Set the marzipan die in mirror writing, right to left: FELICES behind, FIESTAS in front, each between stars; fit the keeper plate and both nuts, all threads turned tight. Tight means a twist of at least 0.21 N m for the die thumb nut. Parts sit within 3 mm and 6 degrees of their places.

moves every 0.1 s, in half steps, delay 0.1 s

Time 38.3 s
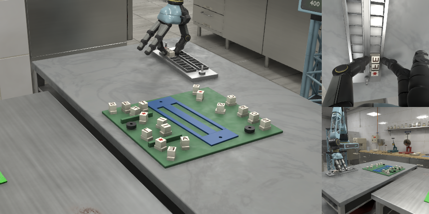C525 R511660733494599491411490455029t500473676i530612667m500525678r470615665e568489726

R500484500i500505496r500501499
R500474500i500506495r500505496
R499458481500496500500i500507494r500507494
R496436451502486500500i500507494r500507494
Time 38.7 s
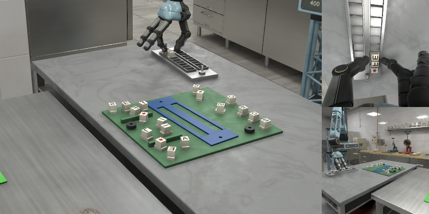C525 R511655732493599491412490454030t500472676i530619662m500525678r470619662e571486725

R492438418502476500500r500505496
R489468388500468500500r500503497
R487494373500464500500
R484502368500460500500i500501499r500501499
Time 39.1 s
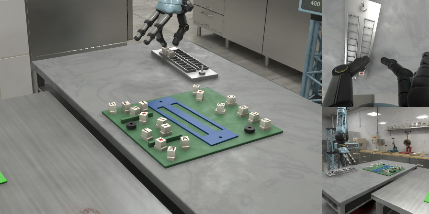C525 R508647710495599490424490436030t500472676i530624658m500525678r470623658e576481713

R488500369500456500500e494512434
R489500371500454502500e495514437
R485500370500452502500e493516445
R485498370500452502500e492520450
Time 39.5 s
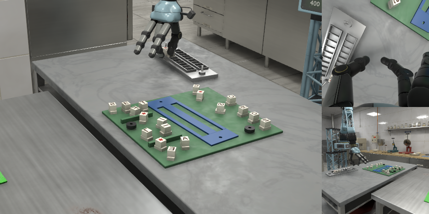C525 R505647682498599489450490414030t500472676i530625657m500525678r470625657e574484699

R487500371500450502500
R488500369500450502500
R485500370500450502500
R487500371498448501500
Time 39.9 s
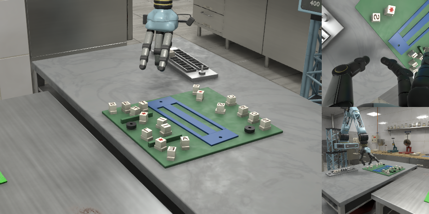C525 R502647654501599490486490402030t500472676i530625657m500525678r470625657e572490688

R487500371498448501500
R487500371498450501500
R488500369498452501500
R486500368498452501500
